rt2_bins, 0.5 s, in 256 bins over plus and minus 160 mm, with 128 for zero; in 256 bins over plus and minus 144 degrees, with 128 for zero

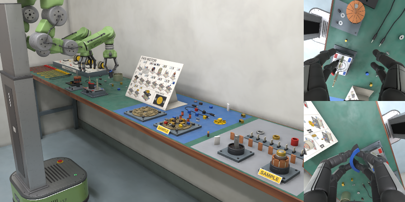R 448 -181 179, 0 -1 -100, -88 47 0, 5, tips 19 -12 145, 18 9 146, -18 9 146, -18 -12 146. L 415 85 162, 1 -1 -100, 95 32 1, 88, tips 18 52 147, 18 -52 147, -18 -52 147, -18 52 147. Base. Camera -685 -2009 641, 60 74 -30, 77 -63 -2

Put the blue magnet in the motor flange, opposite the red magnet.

0 102 213 119 128 128 149 255 128 128 128 128 128 128 128 128 128 128 128 128 168 214 116 128 128 143 74 128 128 128 128 128 128 128 128 128 128 128 128 128 128 128
